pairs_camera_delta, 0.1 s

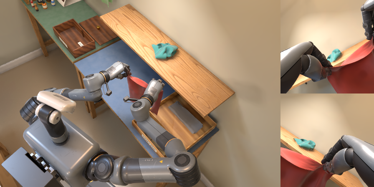R 79 -39 1240, 24 -9 97, 47 -86 -19, 0, tips 13 39 124, 24 48 124, 6 52 125, -13 47 121. L -64 -106 1294, 52 12 85, -53 82 21, 0, tips 14 -41 123, 24 -50 125, 6 -50 126, -13 -48 121. Base. Camera 2259, 5 -57 -82

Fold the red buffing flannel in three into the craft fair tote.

R: position x=-1 y=+7 z=+3 rotation rx=-0.1 ry=-1.0 rz=-2.1 thumb thumb_x=+9 thumb_y=+34 thumb_z=-17 index index_x=-2 index_y=-18 index_z=-9 middle middle_x=+0 middle_y=-10 middle_z=-5 ring ring_x=+0 ring_y=+1 ring_z=+0 | L: position x=-1 y=+1 z=-2 rotation rx=+1.3 ry=-3.9 rz=-4.1 thumb thumb_x=+7 thumb_y=-30 thumb_z=-15 index index_x=-2 index_y=+21 index_z=-10 middle middle_x=+0 middle_y=+12 middle_z=-7 ring ring_x=+0 ring_y=+0 ring_z=+0 | base forward=+0 left=+0 turn_left=+0.0
